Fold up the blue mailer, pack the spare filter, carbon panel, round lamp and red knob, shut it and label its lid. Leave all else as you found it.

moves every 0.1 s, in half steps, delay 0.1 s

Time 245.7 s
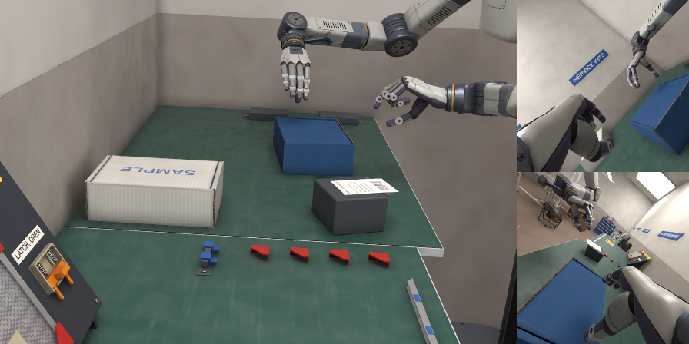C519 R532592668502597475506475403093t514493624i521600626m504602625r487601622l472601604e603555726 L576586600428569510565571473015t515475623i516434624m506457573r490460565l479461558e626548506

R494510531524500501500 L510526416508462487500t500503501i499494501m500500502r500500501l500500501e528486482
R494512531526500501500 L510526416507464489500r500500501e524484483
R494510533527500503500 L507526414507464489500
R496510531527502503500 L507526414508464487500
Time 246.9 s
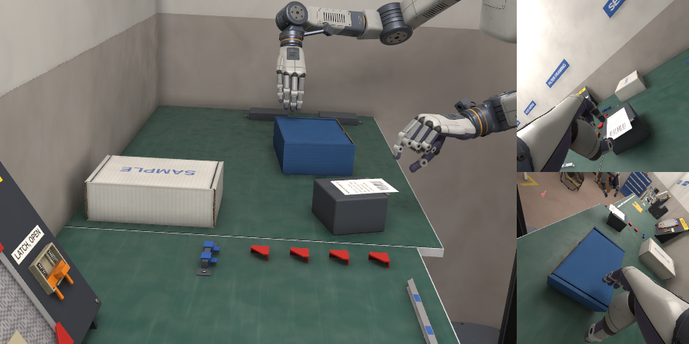C519 R530597683499599514505514401093t514493624i521600626m504602625r487601622l472601604e600549730 L580598561445582484579558523019t515477624i515429625m506457575r490460566l478461559e636540498

hold
hold
L502500502
hold
hold
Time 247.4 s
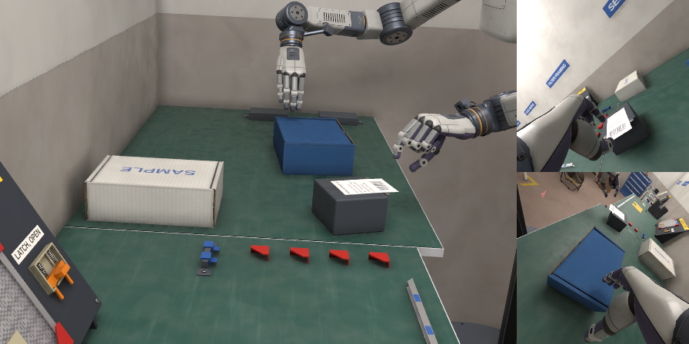C519 R530597683499599514505514401093t514493624i521600626m504602625r487601622l472601604e600549730 L580598561445582484579558523019t515477624i515429625m506457575r490460566l478461559e636540498

hold
L496526499496500515500e494522515
L494550497492500529500
L487560496489500538500
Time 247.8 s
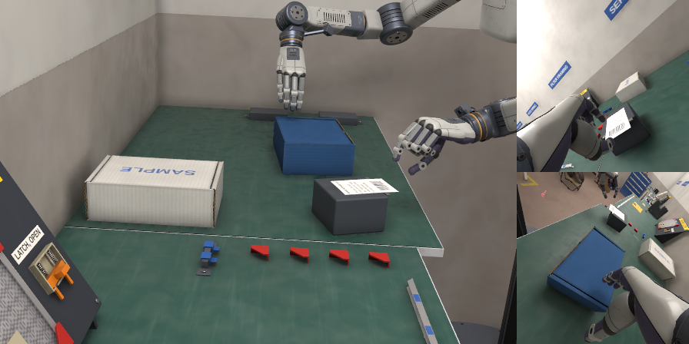C519 R530597683499599514505514401093t514493624i521600626m504602625r487601622l472601604e600549730 L579602561437575482572566521019t515477624i515429625m506457575r490460566l478461559e635545501

L481552494490500535500
L473536493492500529500
L467522490495500521500
L469510492497498510500
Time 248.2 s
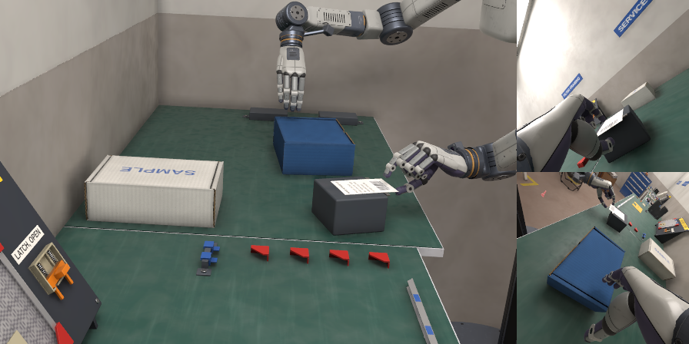C519 R530597683499599514505514401093t514493624i521600626m504602625r487601622l472601604e600549730 L573610559422559478556581516019t515477624i515429625m506457575r490460566l478461559e635553508

L477502493
L489500495500500500500
hold
L500500500
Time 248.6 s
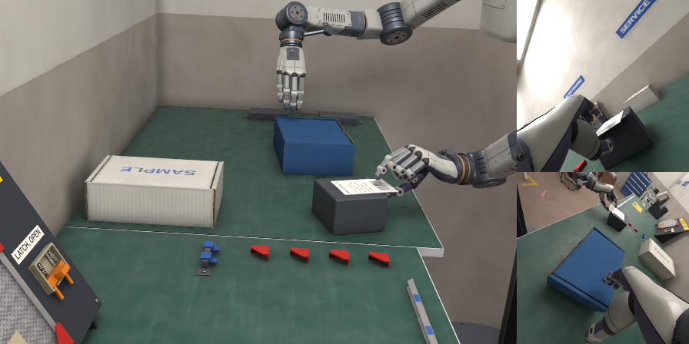C519 R530597683499599514505514401093t514493624i521600626m504602625r487601622l472601604e600549730 L570610558421557478555582516019t515477624i515429625m506457575r490460566l478461559e634553508

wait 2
Lt500495500i500504500
hold
Li500504500
Lt500496500i500504500
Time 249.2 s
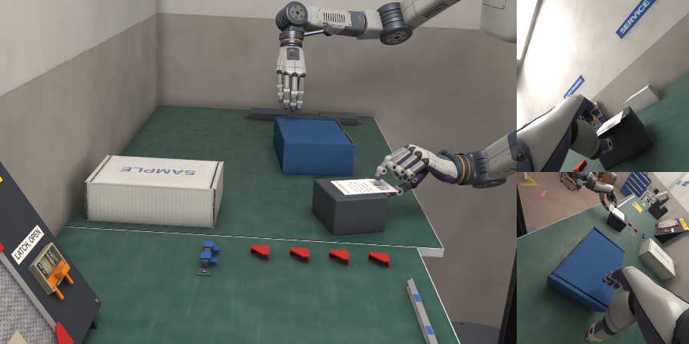C519 R530597683499599514505514401093t514493624i521600626m504602625r487601622l472601604e600549730 L570610558421557478555582516014t515473624i515432625m506457574r490460566l478461559e634553508

Li500504500
Lt500497500i500505500
Lt499497500i500505500
Lt499497500i500505500
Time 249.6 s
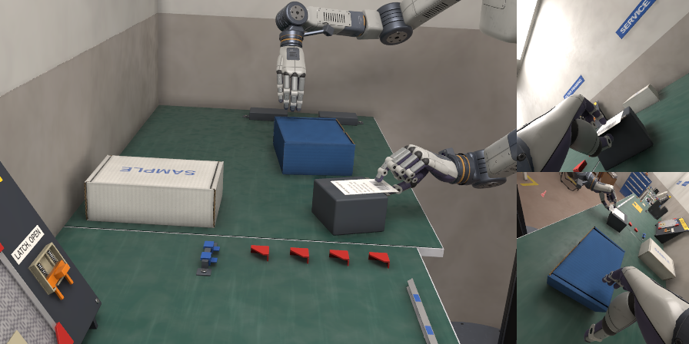C519 R530597683499599514505514401093t514493624i521600626m504602625r487601622l472601604e600549730 L570610558421557478555582516008t516470624i516436625m506457574r490460566l478461559e634553508

Lt499496500i500505500
Lt500496500i500505500
Lt500496500i500505500
Lt500496500i500505500
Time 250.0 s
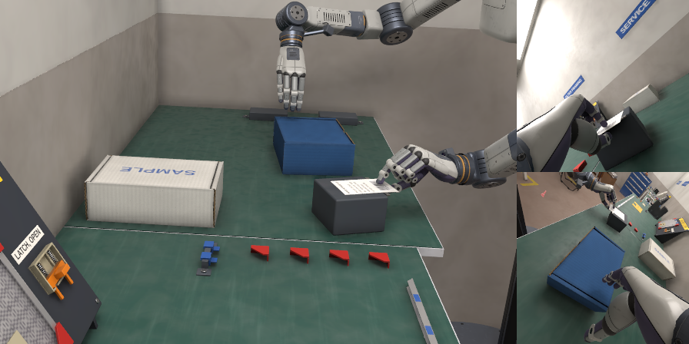C519 R530597683499599514505514401093t514493624i521600626m504602625r487601622l472601604e600549730 L570610558421557478555582516001t515465624i516442626m506457574r490460566l478461559e634553508

Lt500496500i501506500
Lt500495500i500501500
Lt500495500i500500499
Lt501492497i502511496m500500499r500500499
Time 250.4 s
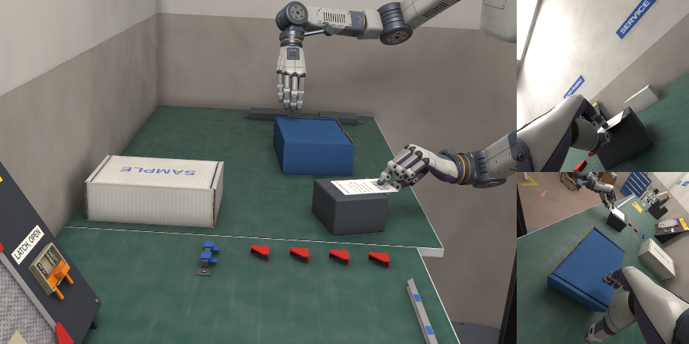C519 R530597683499599514505514401093t514493624i521600626m504602625r487601622l472601604e600549730 L570610558421557478555582516000t515463625i516445627m506457574r490460566l478461559e634553508

Lt502484494i503518493m500500497r500500497l501500497
Lt503478490i505524489
L498500500i504522490m500500497r500500497
L498494500t502481492m500500497r500500497l501500498
